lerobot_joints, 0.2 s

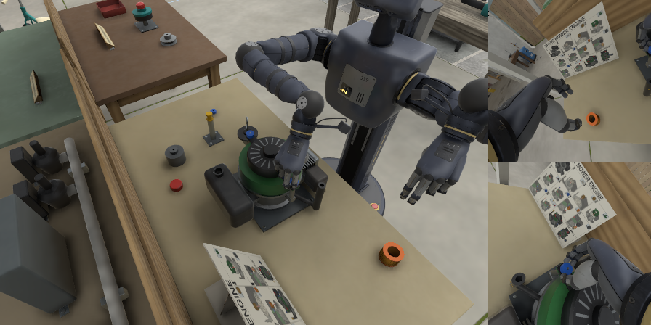R joints 102 6 -89 90 69 -75 64, 531 124 956, 0 0 -100, 91 41 0, 21, tips 15 28 125, 24 64 126, 6 64 126, -10 40 66, -21 39 59. L joints 133 84 -92 125 88 -99 51, 400 370 1073, 0 0 -100, -98 -22 0, 58, tips 15 -10 125, 24 -83 126, 6 -83 125, -10 -40 66, -22 -39 60. Torso joints 569. Base. Camera 932 450 1639, -37 -53 -76, -78 62 -4
{"right_j1.pos": 101.6, "right_j2.pos": 5.9, "right_j3.pos": -88.9, "right_j4.pos": 90.3, "right_j5.pos": 68.6, "right_j6.pos": -74.7, "right_j7.pos": 64.4, "right_grip.pos": 22, "right_thumb_x.pos": 14.9, "right_thumb_y.pos": 27.9, "right_thumb_z.pos": 124.9, "right_index_x.pos": 23.7, "right_index_y.pos": 64.0, "right_index_z.pos": 125.6, "right_middle_x.pos": 6.3, "right_middle_y.pos": 64.0, "right_middle_z.pos": 125.8, "right_ring_x.pos": -9.8, "right_ring_y.pos": 40.2, "right_ring_z.pos": 65.6, "right_little_x.pos": -21.2, "right_little_y.pos": 38.9, "right_little_z.pos": 59.3, "left_j1.pos": 133.1, "left_j2.pos": 84.2, "left_j3.pos": -91.6, "left_j4.pos": 125.5, "left_j5.pos": 87.8, "left_j6.pos": -98.6, "left_j7.pos": 50.7, "left_grip.pos": 60, "left_thumb_x.pos": 15.2, "left_thumb_y.pos": -10.4, "left_thumb_z.pos": 124.6, "left_index_x.pos": 23.9, "left_index_y.pos": -83.0, "left_index_z.pos": 125.5, "left_middle_x.pos": 6.1, "left_middle_y.pos": -83.2, "left_middle_z.pos": 125.3, "left_ring_x.pos": -10.2, "left_ring_y.pos": -40.3, "left_ring_z.pos": 65.7, "left_little_x.pos": -21.8, "left_little_y.pos": -38.8, "left_little_z.pos": 59.8, "t1.pos": 568.6, "forward.pos": 0.0, "left.pos": 0.0, "turn_left.pos": 0.0}

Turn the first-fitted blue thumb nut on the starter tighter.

{"right_j1.pos": 101.6, "right_j2.pos": 5.8, "right_j3.pos": -88.9, "right_j4.pos": 90.3, "right_j5.pos": 68.6, "right_j6.pos": -74.8, "right_j7.pos": 64.6, "right_grip.pos": 4, "right_thumb_x.pos": 18.0, "right_thumb_y.pos": 55.6, "right_thumb_z.pos": 114.2, "right_index_x.pos": 21.9, "right_index_y.pos": 51.1, "right_index_z.pos": 120.8, "right_middle_x.pos": 5.3, "right_middle_y.pos": 52.0, "right_middle_z.pos": 120.1, "right_ring_x.pos": -9.8, "right_ring_y.pos": 40.2, "right_ring_z.pos": 63.2, "right_little_x.pos": -20.7, "right_little_y.pos": 39.3, "right_little_z.pos": 56.9, "left_j1.pos": 133.1, "left_j2.pos": 84.2, "left_j3.pos": -91.6, "left_j4.pos": 125.4, "left_j5.pos": 87.7, "left_j6.pos": -98.6, "left_j7.pos": 50.7, "left_grip.pos": 60, "left_thumb_x.pos": 15.2, "left_thumb_y.pos": -10.5, "left_thumb_z.pos": 124.6, "left_index_x.pos": 23.9, "left_index_y.pos": -82.9, "left_index_z.pos": 125.5, "left_middle_x.pos": 6.1, "left_middle_y.pos": -84.2, "left_middle_z.pos": 125.3, "left_ring_x.pos": -10.2, "left_ring_y.pos": -40.2, "left_ring_z.pos": 65.6, "left_little_x.pos": -21.5, "left_little_y.pos": -38.8, "left_little_z.pos": 59.9, "t1.pos": 568.6, "forward.pos": 0.0, "left.pos": 0.0, "turn_left.pos": 0.0}
